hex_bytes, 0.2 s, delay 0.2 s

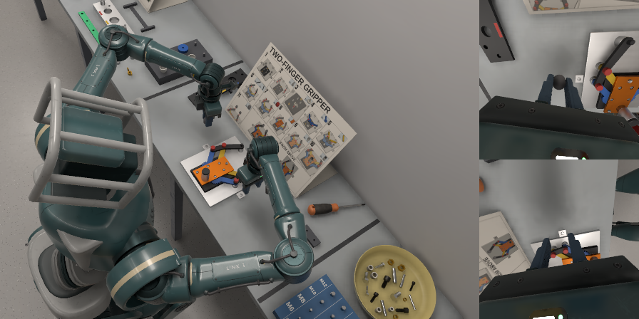R 178 1090 600, 0 100 1, -83 1 -56, 34. L 35 1120 862, -1 100 0, 32 0 -95, 22. Base. Camera 1995, 11 84 53, 99 -13 0

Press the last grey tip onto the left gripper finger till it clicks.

90B8EA804800800800B079809C4801800800800FF9800800800
